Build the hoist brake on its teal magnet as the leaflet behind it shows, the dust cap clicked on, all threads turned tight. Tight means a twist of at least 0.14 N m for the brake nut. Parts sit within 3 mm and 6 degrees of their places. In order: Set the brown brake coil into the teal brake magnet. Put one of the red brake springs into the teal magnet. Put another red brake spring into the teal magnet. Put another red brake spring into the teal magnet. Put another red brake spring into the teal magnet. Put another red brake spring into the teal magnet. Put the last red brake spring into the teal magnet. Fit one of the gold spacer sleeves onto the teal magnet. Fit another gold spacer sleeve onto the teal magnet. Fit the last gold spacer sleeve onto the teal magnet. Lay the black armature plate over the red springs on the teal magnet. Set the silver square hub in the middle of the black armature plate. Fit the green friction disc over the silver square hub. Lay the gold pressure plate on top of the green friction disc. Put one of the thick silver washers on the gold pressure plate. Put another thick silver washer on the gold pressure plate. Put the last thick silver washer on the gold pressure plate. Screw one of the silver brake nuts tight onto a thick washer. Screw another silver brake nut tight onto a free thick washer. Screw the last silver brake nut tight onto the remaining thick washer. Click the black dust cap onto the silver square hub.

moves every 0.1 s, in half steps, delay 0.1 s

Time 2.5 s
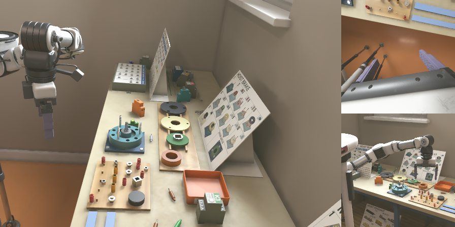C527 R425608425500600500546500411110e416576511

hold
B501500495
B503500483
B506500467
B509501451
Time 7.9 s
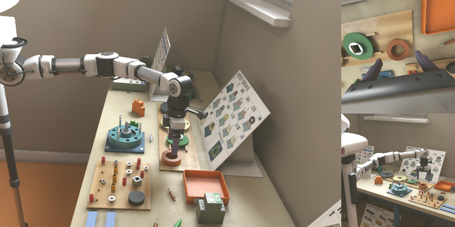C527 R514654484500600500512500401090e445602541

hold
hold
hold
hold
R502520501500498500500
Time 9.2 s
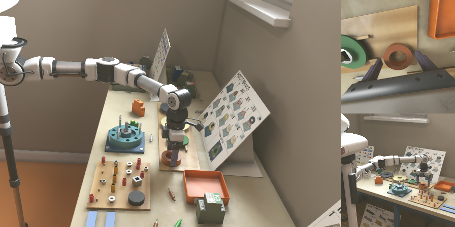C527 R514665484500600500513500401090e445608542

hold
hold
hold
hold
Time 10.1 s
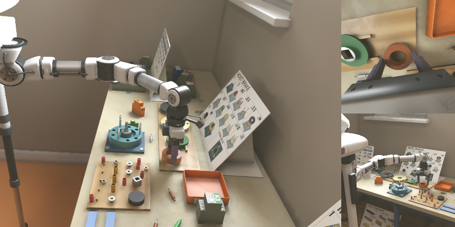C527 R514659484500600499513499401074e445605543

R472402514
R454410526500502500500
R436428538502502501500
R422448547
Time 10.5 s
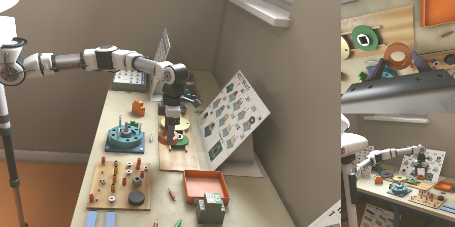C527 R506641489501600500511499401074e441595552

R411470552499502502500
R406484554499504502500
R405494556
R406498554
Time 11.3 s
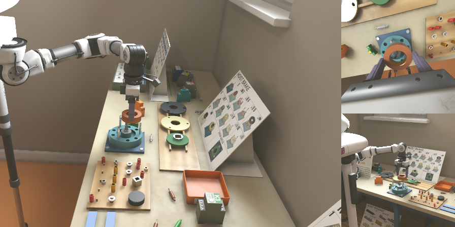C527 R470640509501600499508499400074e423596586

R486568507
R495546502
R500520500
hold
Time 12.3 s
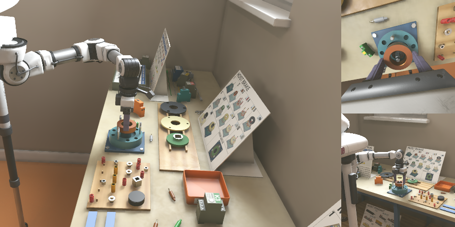C527 R469651510500600499508499400074e422602588

R500522500
R500520500
R500516500
R500514500
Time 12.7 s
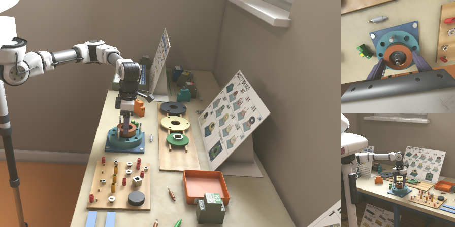C527 R469656510500600499508499400074e422604588

R500516500
R500518500
R500512500
hold
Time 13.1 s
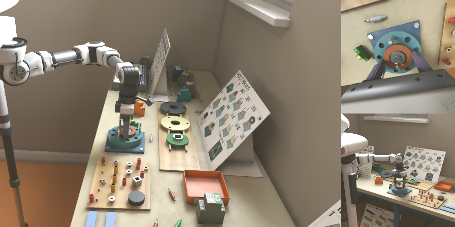C527 R469659510500600499508499400074e422606588

hold
R500504500500502500510
R500504500500502500506
hold
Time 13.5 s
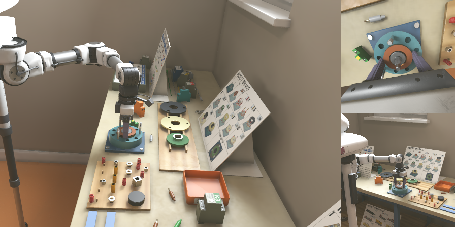C527 R469659510500600499507499400074e422606588

hold
hold
hold
R500488500
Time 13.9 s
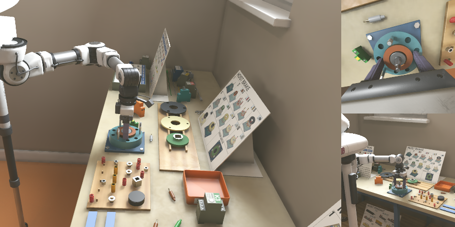C527 R469660510500600499507499400080e422606588

R500470500
R501442498
R500412494500502500500
R503412471500506500500
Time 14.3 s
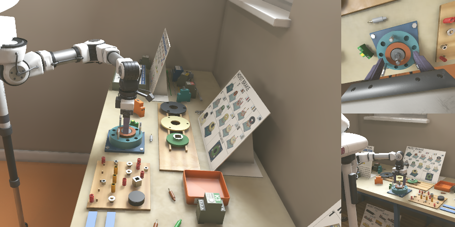C527 R469649510500600499507499400080e422600587

R507438431500510500500
R511470401502512501460
R513488386500512500460
R514498384500512500460
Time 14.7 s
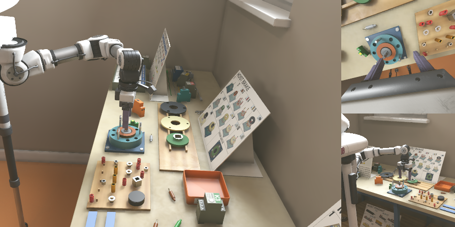C527 R471640492500600500499500400080e432595573

R514500384500512500500
R515500383500512500460
R515500383498514499466
R514504384499514497500
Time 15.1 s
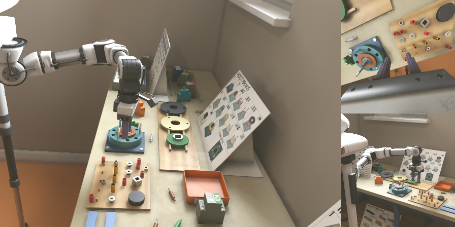C527 R474640468499600500490500401027e441594552

R515512387499512497500
R512532399498512499500
R510562420500512500500
R507574447500510500500
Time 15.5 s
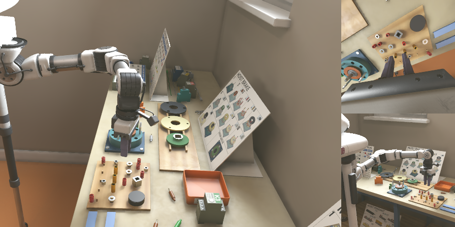C527 R476646448499600500481500402023e445597532

R505564474498506499500
R502540494498504499500
hold
hold
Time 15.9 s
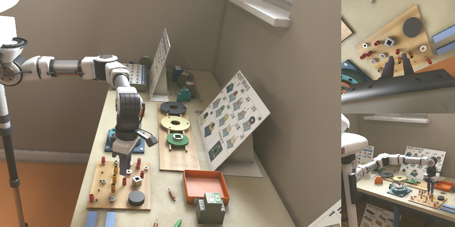C527 R476656444500600500478500403023e446601530

hold
R500512500
R500526500
R499538502
R499540502
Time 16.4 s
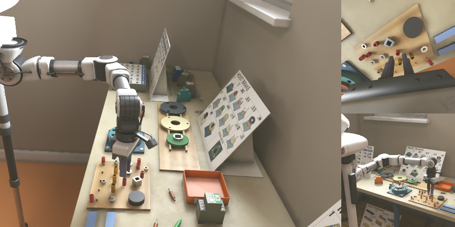C527 R476658444500600499478499402023e446603530

R500534500
R501522498
R500512500
hold
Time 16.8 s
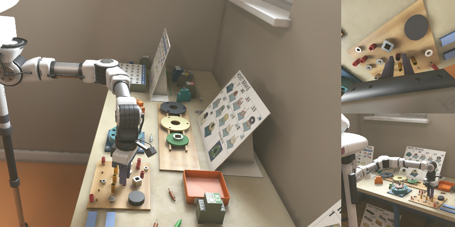C527 R476665444500600499478499402023e446606530

hold
R500500500500500500487
hold
hold
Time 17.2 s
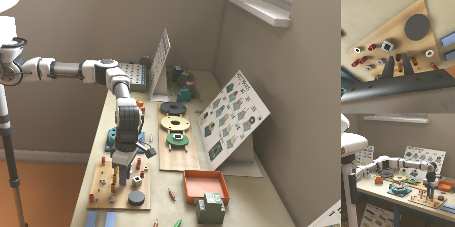C527 R476665444500600500478499402014e446606530

hold
R500496500
R500484500
R500466500
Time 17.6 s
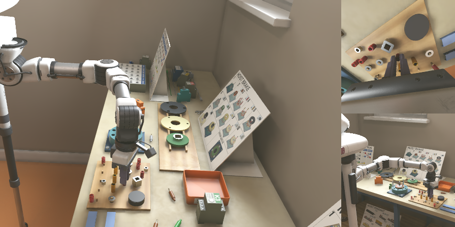C527 R476664444500600500478499402011e446606530

R499438502
R497414507
R491404527
R484410548500502500500
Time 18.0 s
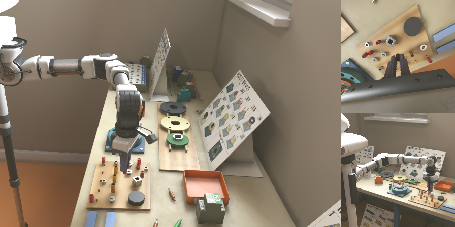C527 R476651446500600499478499402011e445600531

R481430572
R475450589500502500500
R471474601500502500500e479496597
R467488603
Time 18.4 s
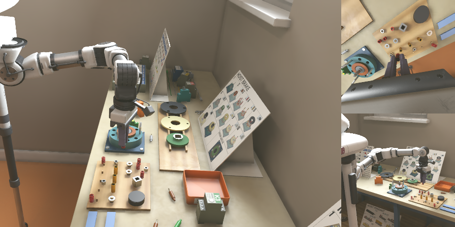C527 R471637464501600499476499403011e441593549

R468498606502502501500
R468500606
R468502606501502503500
R468502606e443490595
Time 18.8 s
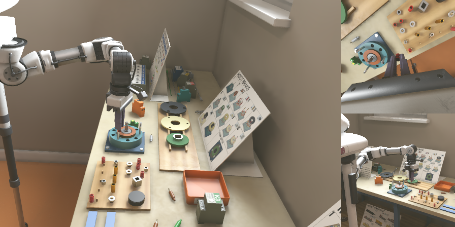C527 R465637483501600500475500403011e436593565

R468502606499502502500e433480591
R469502604500502500500e428486589
R469514600
R474532589502502501500
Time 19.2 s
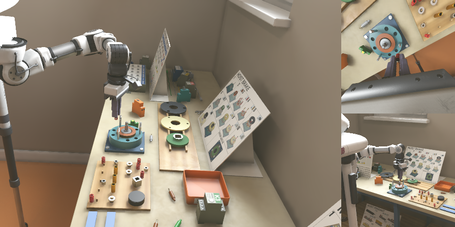C527 R459637504501600499474499403011e423591584

R484562554
R493582521
R501574503
R500548500
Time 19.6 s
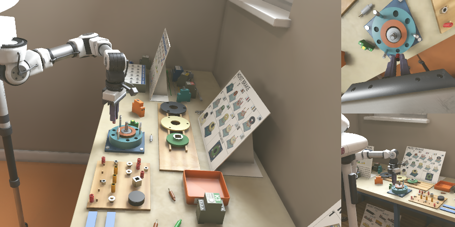C527 R456652514500600500473500404011e415600595

R501522498
hold
hold
hold
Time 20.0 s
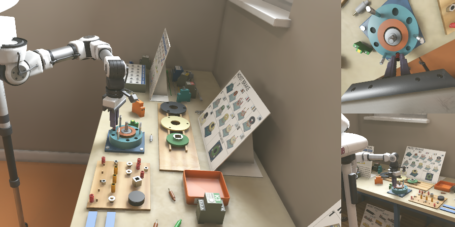C527 R456655514500600500473500404011e415601595

R499504502
R499508502
R500512500
R500514500
R500518500
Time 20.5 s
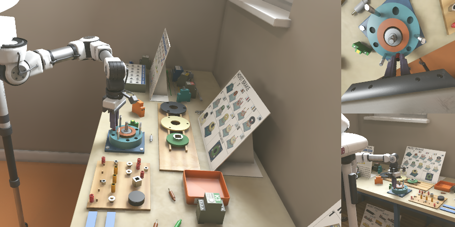C527 R456656514500600500473500404011e415602595

R500520500
R500514500500502500500
hold
hold
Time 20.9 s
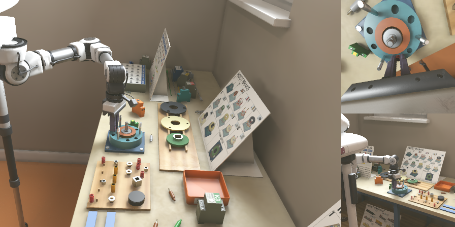C527 R456659514500600500473500404011e415604595

R500502500500500500506
hold
hold
R500500500
R500496500
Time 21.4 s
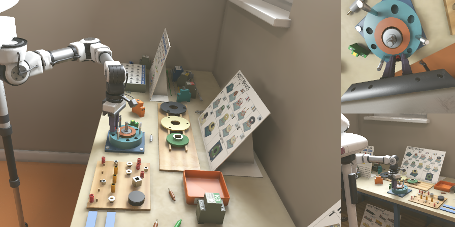C527 R456660514500600500472500404017e415604595

R500482500
R500462500
R500432500
R499412491
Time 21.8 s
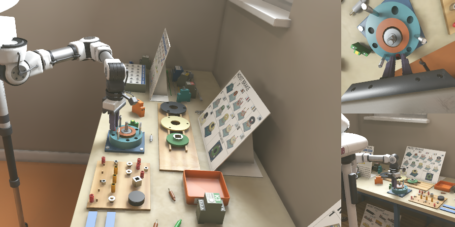C527 R456656514500600500472500404017e415602595

R498422462500502500500
R500446428499502502505
R500474402499504502500
R501490394500504500500
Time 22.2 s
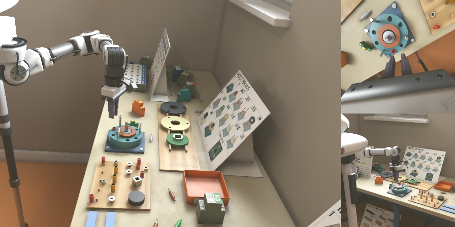C527 R456641507500600500472500404017e419594589

R498500391
R498502391500504500500
R501502390
R501500390498504499500
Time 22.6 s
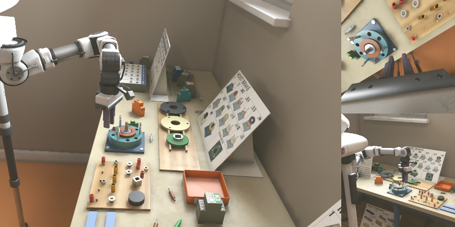C527 R456640482499600500469500405022e434590567

R500500392498504499500
R498500391498504499500
R498500391500504500500
R498500391
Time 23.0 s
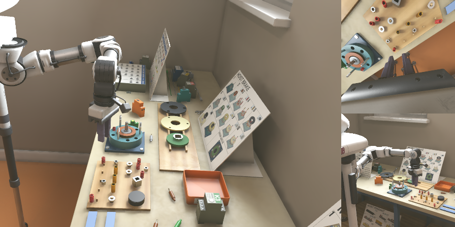C527 R455640459499600500466499406022e441589546

R500502392498504499500
R500508392
R500524396498504499500
R500544407501504498500
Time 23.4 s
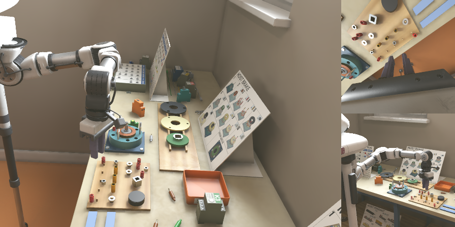C527 R455641440499600500464499407022e444590529

R500568428501504498500
R500582452498504499500
R501572477
R500550494
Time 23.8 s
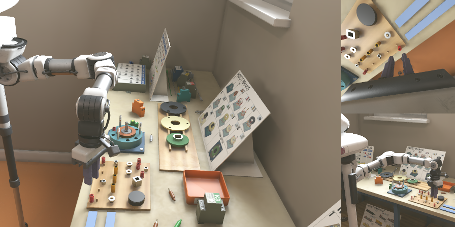C527 R455653424499600500462500408022e444596514

R500524500
hold
hold
R500514500
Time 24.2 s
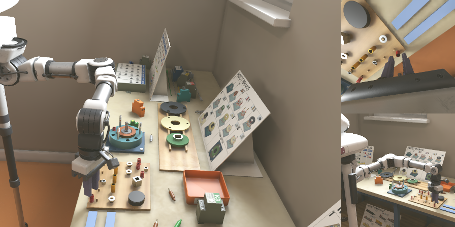C527 R455660423500600499461499408022e444600514

R500528500
R500532500
R500522500
R500510500501500498500
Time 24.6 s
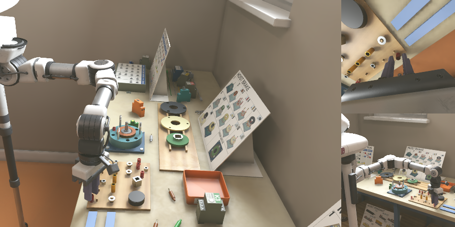C527 R455665423500600499461499408022e445602514

R500504500
hold
R500500500500500500487
hold
hold
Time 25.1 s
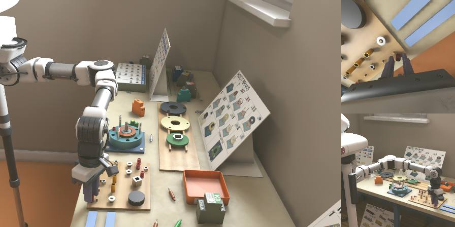C527 R455665423500600500461500408022e445602513

hold
hold
hold
R500496500
R500482500
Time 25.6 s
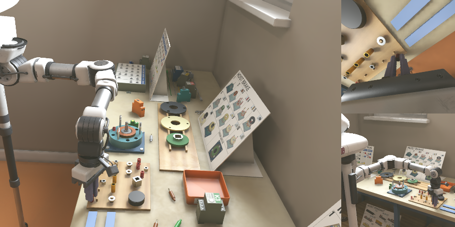C527 R455665423500600500461500408011e445602513

R499460502
R502430510
R507408520500502500500
R514402543
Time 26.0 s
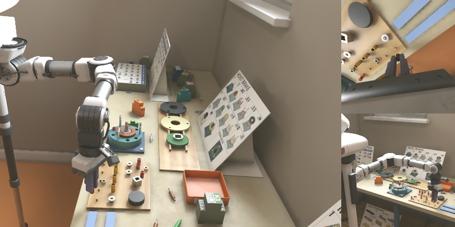C527 R455652425500600499461500408011e444596515

R520414567
R527436591502502501500
R530458604
R532478609
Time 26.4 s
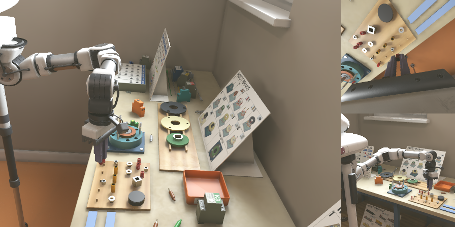C527 R461638442500600500460500409011e443589531

R533492612499502502500
R533498612
R534500614502502501500
R533500613
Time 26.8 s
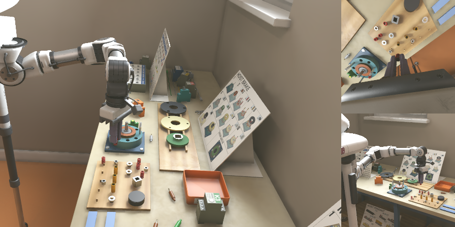C527 R468637465500600499458499409011e440589551

R533500613
R535500612500502500500
R535502612
R533508612500502500500
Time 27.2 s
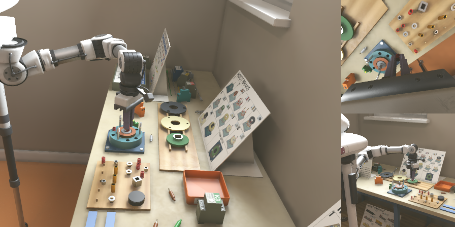C527 R474637485500600499457500409011e435591564

R528522603
R520556567
R510586528
R502582505
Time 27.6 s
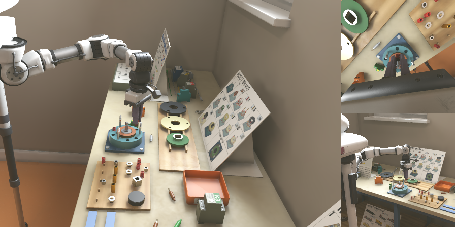C527 R479647503500600499457499410011e429598578

R500556500
R500526500
hold
hold
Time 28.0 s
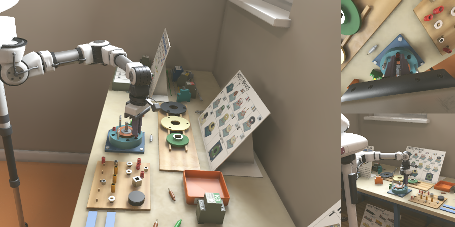C527 R479655503500600500457500410011e429601579

hold
R500502500500502500500
R500508500
R501512498
R501514498
R498516499
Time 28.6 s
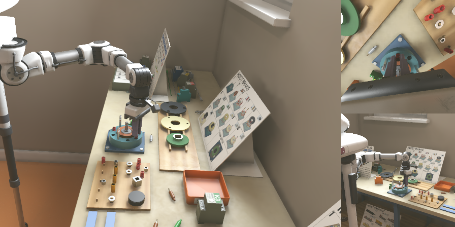C527 R479656503500600500456500410011e429602579

R497520501
R500516500
hold
hold
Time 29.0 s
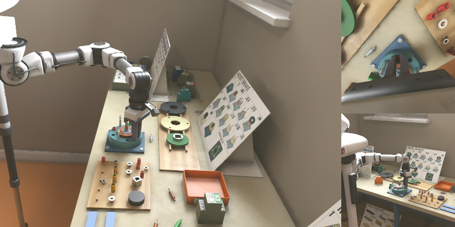C527 R479660503500600500456500410011e429603579

hold
R500500500502500501506
hold
R500500500500500500500
hold
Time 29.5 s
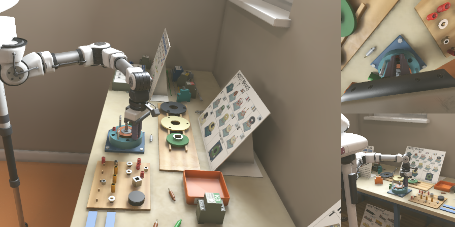C527 R479660503500600500456500410012e430603578

hold
hold
R500490500
R500470500
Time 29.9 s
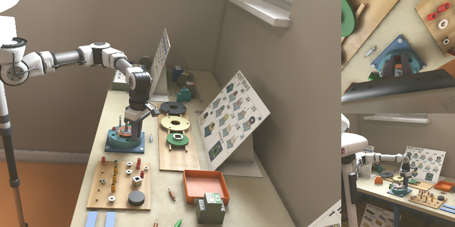C527 R479659503500600500456500410017e430603579

R498442499
R497414497500498500500
R483412478500494500500
R462436447500490500500
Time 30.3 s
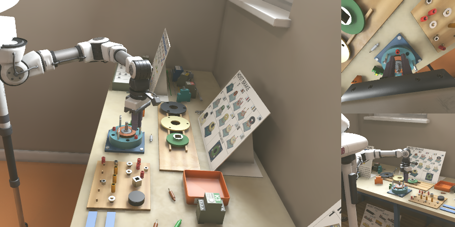C527 R479646502500600500457500410017e429598578

R440468421500486500505
R431488410500486500500
R430504410500486500500
R431516410499486502500
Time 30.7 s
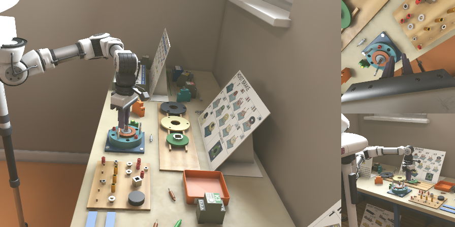C527 R465640484500600500467500406022e433591569

R440540421499486502500
R453566437500486500500
R471576462500488500500
R485564483
